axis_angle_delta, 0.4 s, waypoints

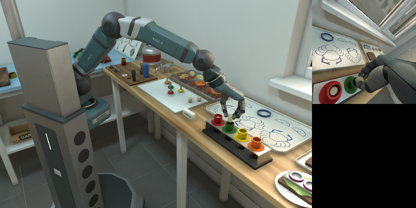R 196 -657 123, 0 0 -100, 18 -98 0, 12, tips 15 32 125, 24 59 126, 7 60 126. Base. Camera -632 -863 605, 74 48 -46, 53 -85 -4

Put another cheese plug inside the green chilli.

position: 0.0 -0.1 -1.7; rotation: -0.49 -0.53 0.69 0.2; gripper: 0.0; thumb: 0.0 0.5 -0.1; index: 0.0 -0.2 -0.1; middle: 0.0 -0.3 -0.1
base: 0.0 0.0 0.0
